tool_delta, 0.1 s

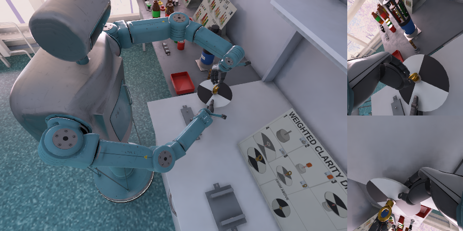R 251 774 611, 36 -1 93, 0 100 1, 0, tips 16 36 123, 21 49 124, 6 50 124. L 269 689 678, 10 97 -22, 37 -25 -89, 13, tips 15 -33 124, 21 -61 125, 4 -61 125. Base. Camera 825, 4 83 56, 100 -5 0

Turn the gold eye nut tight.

R500500500t504531485i497475485m499489494 L501496514500494525501t500500500i500500500m500500500 B500500500
